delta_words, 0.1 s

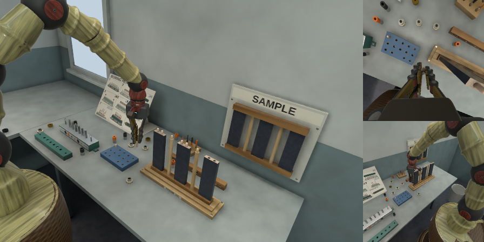R -150 627 939, -1 100 1, 99 1 -17, 9. Base. Camera 812, 4 48 88, 100 -9 0

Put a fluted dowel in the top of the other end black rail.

R right 44 up 23 near 32 tipaway 0 close 3
